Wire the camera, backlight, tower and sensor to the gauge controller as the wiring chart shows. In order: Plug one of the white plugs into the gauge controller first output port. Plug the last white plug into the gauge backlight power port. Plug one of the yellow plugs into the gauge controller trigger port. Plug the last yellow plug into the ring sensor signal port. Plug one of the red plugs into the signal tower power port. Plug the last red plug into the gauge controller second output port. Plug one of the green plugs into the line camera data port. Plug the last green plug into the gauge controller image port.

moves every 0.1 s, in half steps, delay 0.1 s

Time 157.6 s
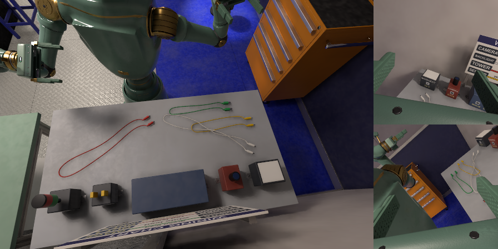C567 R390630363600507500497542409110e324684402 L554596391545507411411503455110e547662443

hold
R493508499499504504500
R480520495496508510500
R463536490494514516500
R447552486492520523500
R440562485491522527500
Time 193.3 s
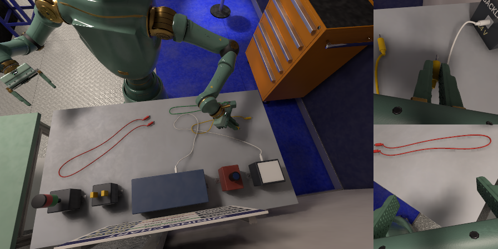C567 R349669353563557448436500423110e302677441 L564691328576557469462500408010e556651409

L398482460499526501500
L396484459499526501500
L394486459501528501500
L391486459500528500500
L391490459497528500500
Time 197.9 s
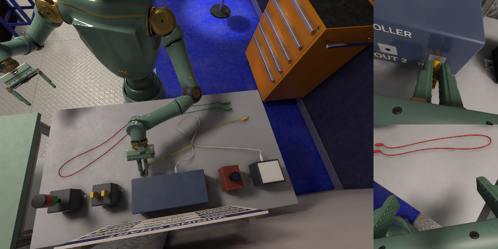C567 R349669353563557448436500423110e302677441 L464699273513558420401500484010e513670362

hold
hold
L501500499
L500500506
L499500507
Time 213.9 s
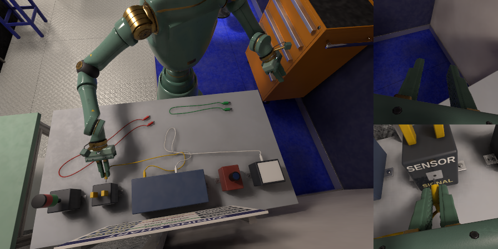C567 R421697272513557419401500484011e393663385 L627670388573557462454499411033e611678464

R500504489
R501506490
R501502490
R502498489
R501500490
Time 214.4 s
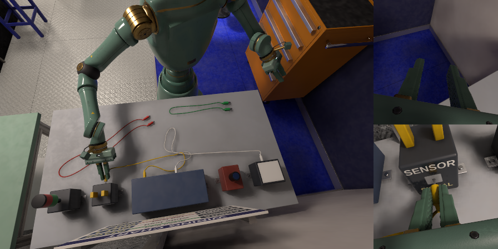C567 R421698269513557419401500484011e395663383 L627670388573557462454499411033e611678464

hold
R500500497
hold
hold
R502500491
R504498484
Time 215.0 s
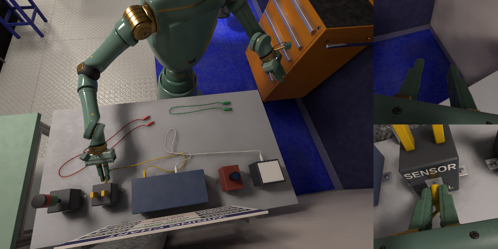C567 R421698268513557419401500484011e395663382 L627670389573557462454499411033e611678464

R504500481
R502500480
hold
hold
R500500497
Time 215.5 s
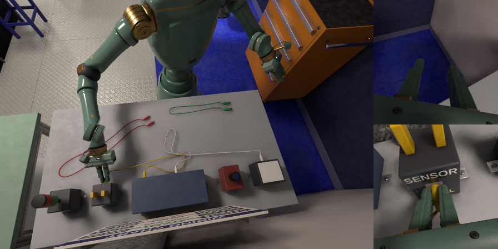C567 R421698266513558420401500484011e396662380 L627669389573557462454499411033e611678464

R500498503e495496506
R500498503
R500498503
hold
hold
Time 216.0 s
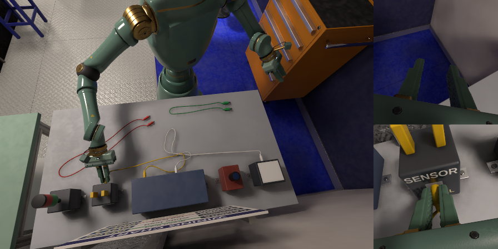C567 R421698266513557419401500484011e395662381 L627670388573557462455499411033e611678464

hold
hold
R500498503500500500507
hold
R500498503500500500513
hold
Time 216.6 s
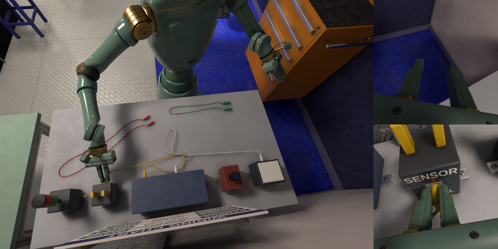C567 R421698266513557419401500484024e395662381 L627670388573557462454499411033e611678464

hold
hold
R499494507499498499509
R498482517499494499500
R498468528496486496500
R499456537493478493500
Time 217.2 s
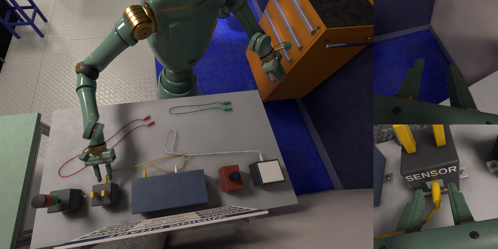C567 R421695269516556419402500481033e392660384 L627670388573557462454499411033e611678464

R501456537490470490500
R508464527487466491500e483492528
R509476517487466491500e499514516
R509484511487466491500
R512486508485466489500
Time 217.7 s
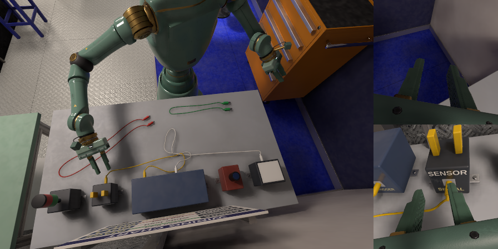C567 R423687276543546422411505454033e389660391 L627670388573557462454499411033e611678464

R514490508487464488500
R517492508487464491500
R517494508487464491500
R518496513488464492500
R518498519488464495500
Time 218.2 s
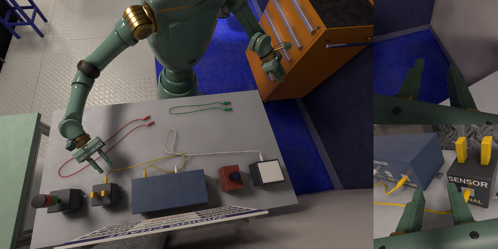C567 R427685278570532437432506427033e395665385 L627670388573557462454499411033e611678464

R519500526490462499500
R521502530492462500500
R521504536494462500500
R524506542494462503500
R526508546495462506500
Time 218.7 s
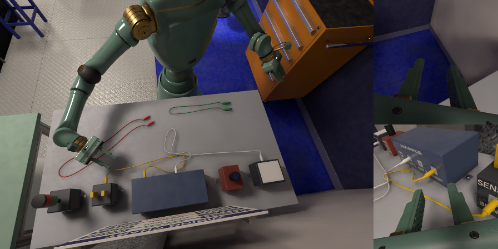C567 R432685286589527462461500408033e397661377 L627670388573557462454499411033e611678464

R526510551496462507500
R526512554496462510500
R526514557498462511500
R526516560499462513500
R526516563499464516500
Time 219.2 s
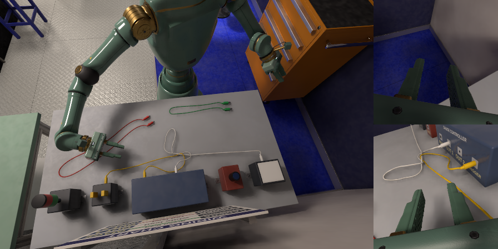C567 R439688300594533493494495400033e397657374 L627670388573557462454499411033e611678464

R526518563498464517500
R527516565499464516500
R527518565499464516500
R525518567498464517500
R525518567499464518500
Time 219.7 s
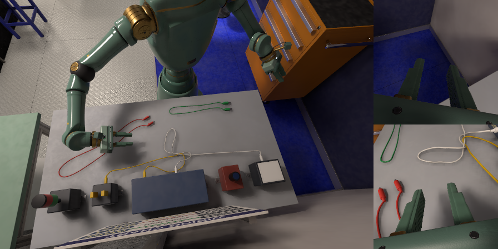C567 R447693316586546522527495404033e394652375 L627670388573557462455499411033e611678464

R525518567499464518500
R522516559499468516500
R517512546499476510500
R510506528499484507500
R503502514
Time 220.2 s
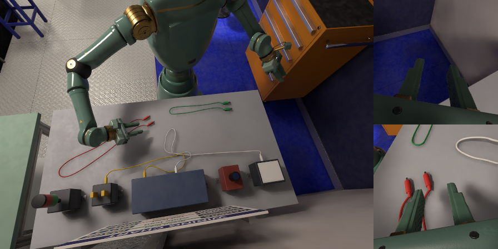C567 R452697331571556543552499415033e393648374 L627670388573557462455499411033e611678464

hold
hold
hold
R515512516500504500500e495516514
R531526531500508500500
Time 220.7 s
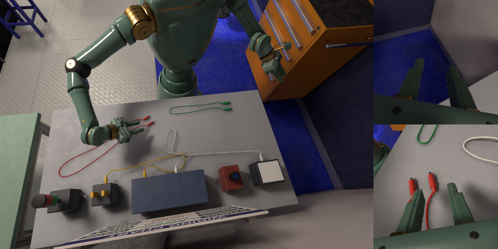C567 R454698333569557544553500415033e393649375 L627670388573557462454499411033e611678464

R534532537500508500500
R531530531500506500500
R525530523
R519530515
R510526507
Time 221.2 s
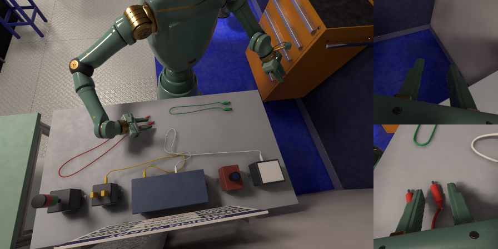C567 R462707340571557541550500413033e392656380 L627670388573557462454499411033e611678464

R503520503
R500516500
hold
hold
R500508500
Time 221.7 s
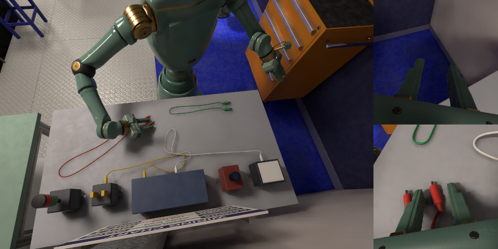C567 R462708340572556541550500413033e393657380 L627670389573557462454499411033e611678464

R500500500497502503467
R501498501
hold
hold
hold
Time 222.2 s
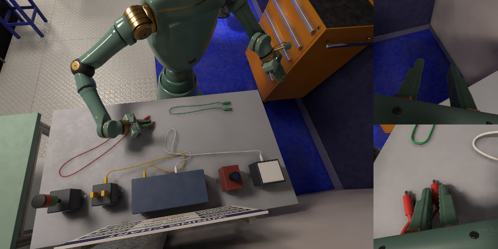C567 R462708340572557540549500413011e392656381 L627670388573557462455499411033e611678464

hold
hold
hold
R497498500
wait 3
R500484500500506500500
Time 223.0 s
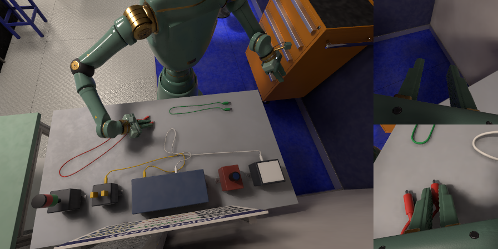C567 R462708340572557540549500413011e392656381 L627670388573557462454499411033e611678464

R498466496500514500500
R490452488500524500500e480496533
R478446477501532499500e479506546
R460456466501536499500
R449468458500538500500
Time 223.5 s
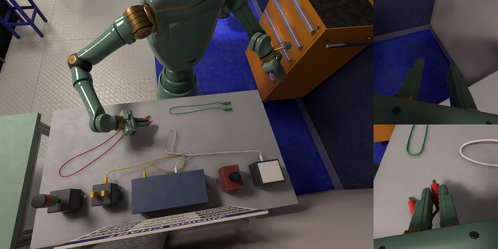C567 R459697336578557525530500405011e387655390 L627670388573557462454499411033e611678464

R443476453500538500500
R440478450500538500500
R440480450500538500500
R440482450500538500500
R439482451500538500500
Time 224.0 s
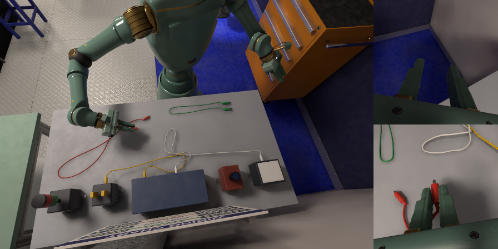C567 R443691324582557496496500400011e385658398 L627670388573557462454499411033e611678464

R437484450500538500500
R439486451500538500500
R437490450500538500500
R436492452500538500500
R436496452500538500500
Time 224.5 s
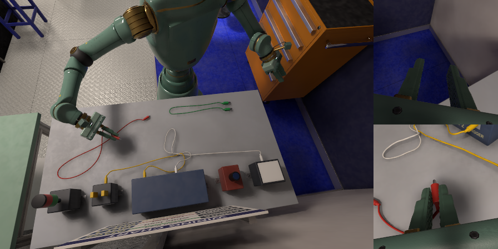C567 R426687310576557468461500408011e385659400 L627670388573557462454499411033e611678464

R434498450500538500500
R434500450499538501500
R436504452499538501500
R434506453500538500500e508512491
R434510453501538501500
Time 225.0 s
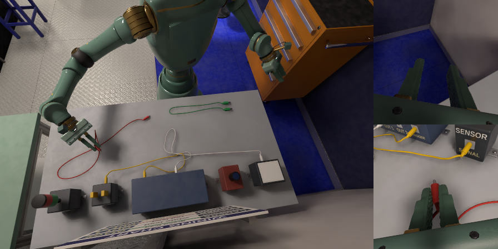C567 R408687297561557444432500427011e386661399 L627670388573557462454499411033e611678464

R434512453500538503500
R436512454499538501500
R434512453499538501500
R439514451500538500500
R443518447501540501500
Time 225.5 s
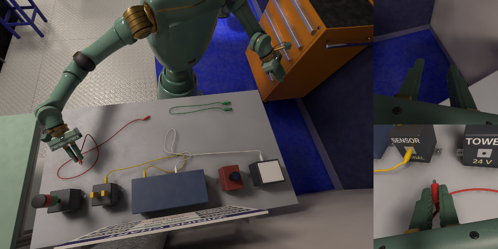C567 R390690284538557427411501454011e388661394 L627670388573557462454499411033e611678464

R459524441500538503500
R474528437499534501500
R488524448499526501500
R497516465500516503500
R501508482500508503500
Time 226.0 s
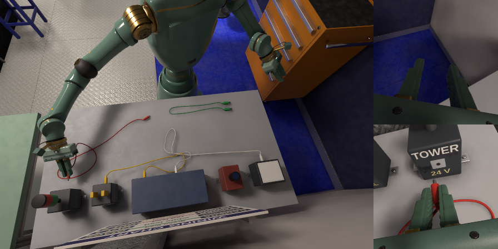C567 R382696270515557419402500482011e393661383 L627670388573557462454499411033e611678464

hold
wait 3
R501500501
hold
R501500501
hold
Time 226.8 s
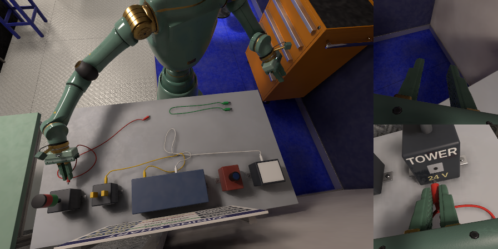C567 R382697268513557419401500484011e393661383 L627670388573557462454499411033e611678464

hold
R498496487
R496492477
R498494476
R501502482
R501506487
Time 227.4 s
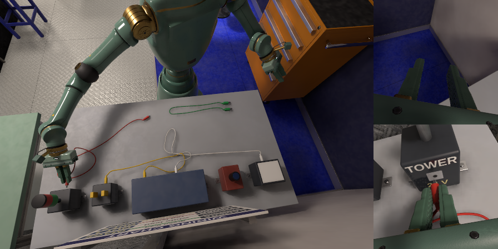C567 R382697264513558419401500484011e396660377 L627670388573557462454499411033e611678464

R501506490
R502502489
R504500487
R504500490
hold
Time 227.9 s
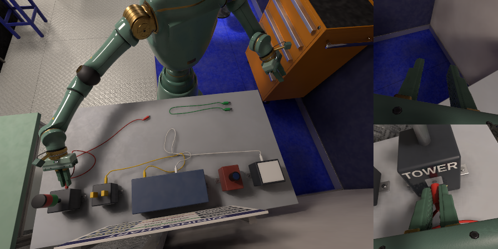C567 R381698262513558419401500484011e398659374 L627670389573557462454499411033e611678464

hold
R502500491
R502500489
R505500486
R505500483
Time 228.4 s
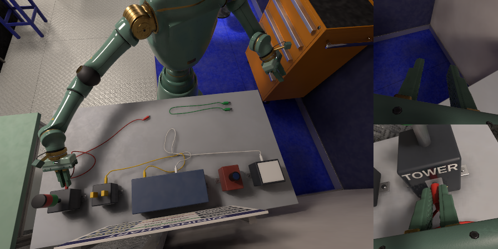C567 R381698261513558420401500484011e399659373 L627669389573557462454499411033e611678464

R505500486
hold
R503500497
R502500504
R502500504
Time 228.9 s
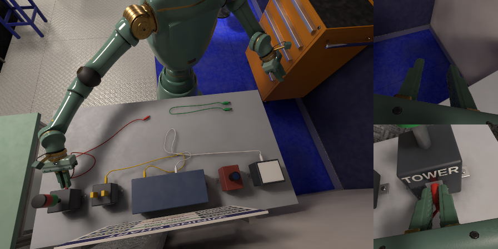C567 R382698261512558419401499484011e399659373 L627670388573557462454499411033e611678464

hold
R503498503
hold
R503498503501498499507
hold
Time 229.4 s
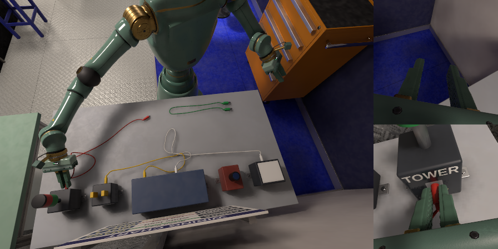C567 R382698261512557419401499485011e399659373 L627670388573557462455499411033e611678464

R502498504500500500514
hold
R500498506500498500508
R499488513501494499500
R498472526499490499500
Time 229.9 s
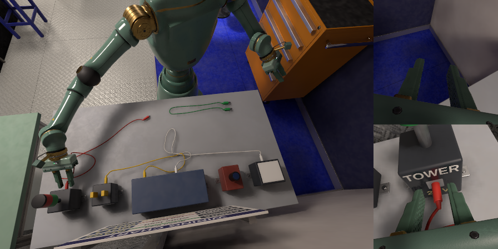C567 R382698262513558419401500483033e397659375 L627670388573557462454499411033e611678464

R502456545499482499500
R511452559500472500500e465494549
R526458563500466500500e472500545
R539472561500462500500e479502540
R548484558500460500500e484502529
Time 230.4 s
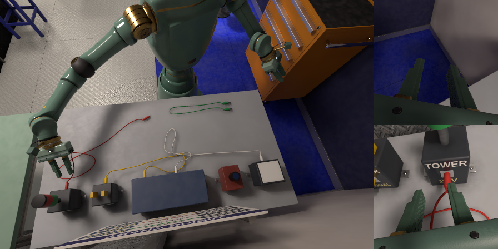C567 R386687275531557424408499462033e389658387 L627670388573557462454499411033e611678464

R553492555500460497500
R554494553500460497500
R554496553501458499500
R554498553500458500500
R554498553499460499500
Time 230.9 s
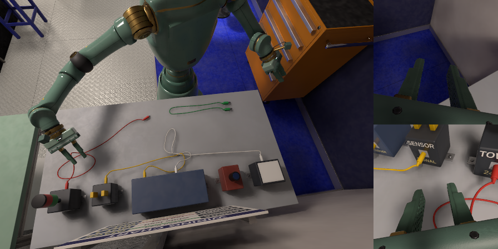C567 R400685289556558441428500431033e387657392 L627670388573557462454499411033e611678464

R553502555501460499500
R552504553501460499500
R550506555500460500500
R549506553500460500500
R549508553501458499500
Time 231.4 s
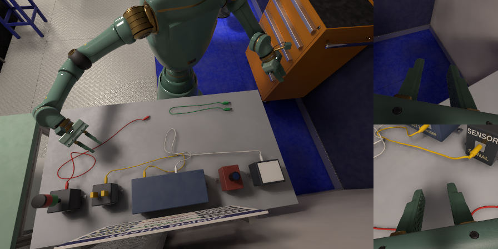C567 R414687303573558464456499410033e385656395 L627670388573557462454499411033e611678464

R547510552501460499500
R544510552500460500500
R544510552500460500500
R543512551501460499500
R543514551501460499500
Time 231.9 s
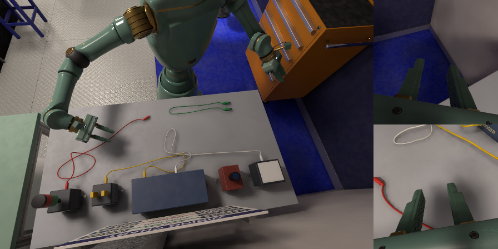C567 R426689317581558493492500400033e385653393 L627670388573557462454499411033e611678464

R540514551500460500500
R540514551500460500500
R540514551500460500500
R539514549500462500500
R539514549500462500500
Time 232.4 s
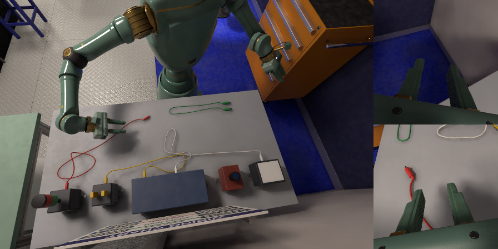C567 R438694330578558523529500404033e385649388 L627670388573557462454499411033e611678464

R536514550500462500500
R528512540500468500500
R521508527500478500500
R510504515
R503500506500496500500
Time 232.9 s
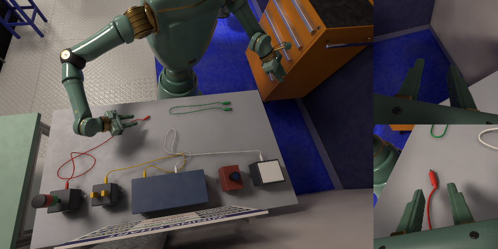C567 R446697340569558544554500416033e387645383 L627670388573557462454499411033e611678464

hold
hold
hold
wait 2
R497498500
hold
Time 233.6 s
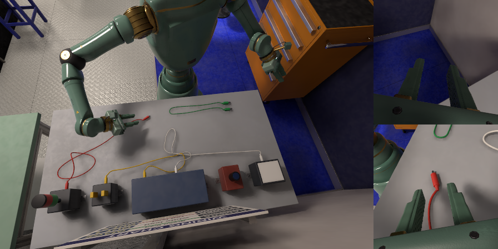C567 R445697341569557544554500416033e387645383 L627670388573557462454499411033e611678464

hold
hold
R520512516499504499500
R539524528500506497500
R542530531501508499500
R538532527500506500500e502536521
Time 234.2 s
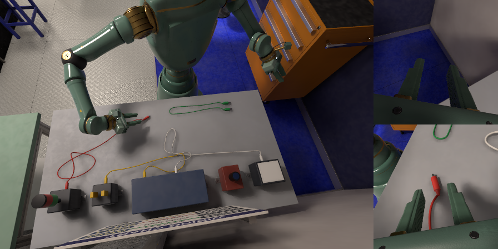C567 R450700344570557543552500415033e386650387 L627670388573557462455499411033e611678464

R529532522
R520530513500502500500
R510526507
R503520503
hold
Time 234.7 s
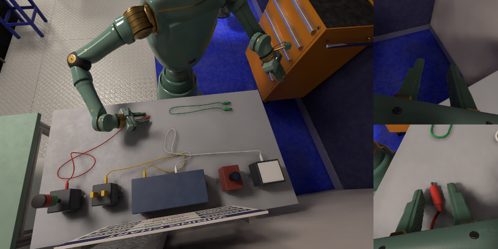C567 R456708348571557541550500413033e388655388 L627670388573557462454499411033e611678464

hold
hold
hold
R500504500
R500498500499500501467
hold
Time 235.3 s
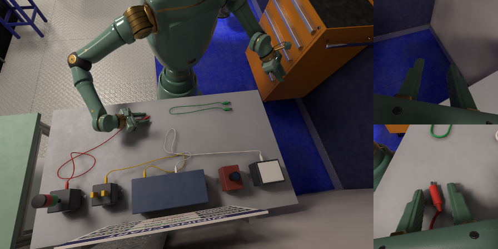C567 R456708348572556541550500413033e387655388 L627670388573557462454499411033e611678464

hold
hold
hold
hold
R499482501500502497500
R500464500
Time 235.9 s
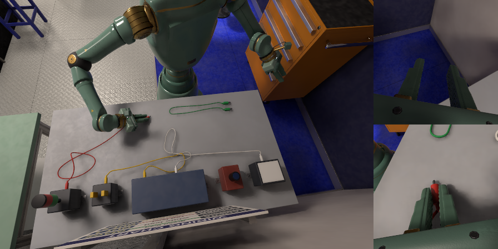C567 R456707348572557541550500413011e387655389 L627670388573557462454499411033e611678464

R505442494503504494500
R512424481505506491500
R520414467507508490500
R528412452508510486500
R537414442509514481500
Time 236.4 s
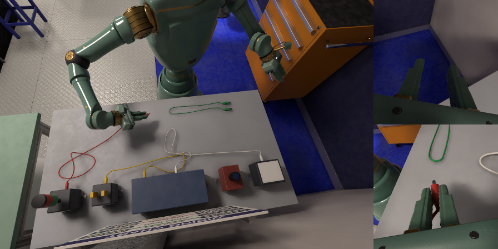C567 R459689343577551538545500411011e387651386 L627670388573557462454499411033e611678464

R544420437510520477500
R546432436512528478500
R544446437512532478500
R544462440511532480500
R544476443509534484500
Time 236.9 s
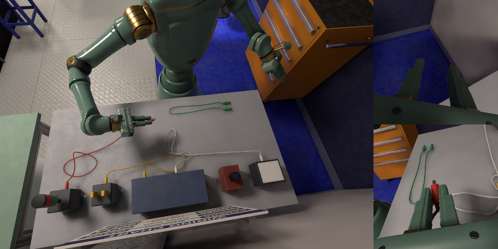C567 R471671326592531524525503403011e392654379 L627670388573557462454499411033e611678464

R542486446508536486500
R539494452508536486500
R536500455507536487500
R532506456505538488500
R530512459504538490500
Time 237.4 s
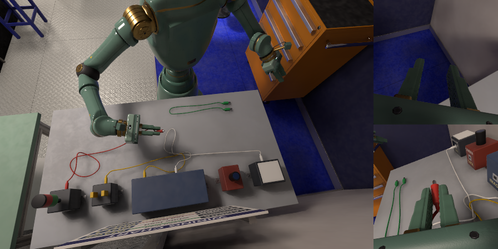C567 R481669313598519496494508401011e397664381 L627670388573557462454499411033e611678464

R525514464502538491500
R523518467501538493500
R519520471503540494500
R514522473501540496500
R512524475498538496500
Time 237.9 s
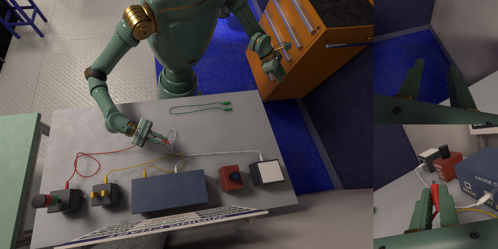C567 R487673303592513463461512409011e399672385 L627670388573557462454499411033e611678464

R506528479497538494500
R504532481497538494500
R499530486497534494500
R497528492497528494500
R490528493500526497500
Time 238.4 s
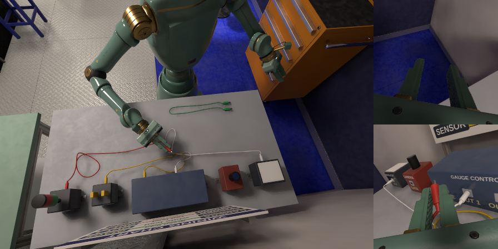C567 R489680297576507435435513425011e396664382 L627670388573557462455499411033e611678464

R484528491504530501500
R484524491509530505500
R486522492512530508500
R487518493516530509500
R487516493519530512500
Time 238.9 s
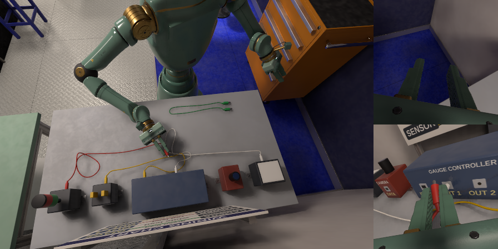C567 R485687295555513418417515446011e396657375 L627670388573557462454499411033e611678464

R487514496522528515500
R489510498523526516500
R487508499525524517500
R487506499525522517500
R486504501526520519500
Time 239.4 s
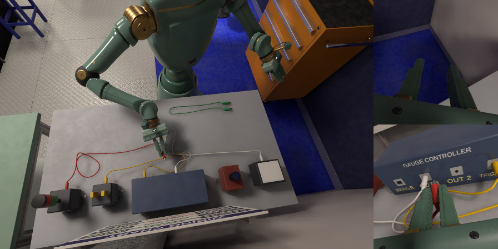C567 R482690294531537412405510471011e400657370 L627670388573557462454499411033e611678464

R487504496526516519500
R495516476522512515500
R503530456515508511500
R504528455510504507500
R504518469506502503500
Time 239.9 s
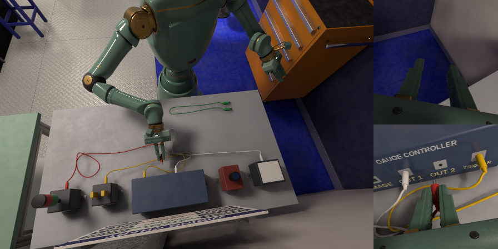C567 R480695287514556418401501484011e409661364 L627670388573557462455499411033e611678464

R502508486
hold
hold
R500498500
R499498499
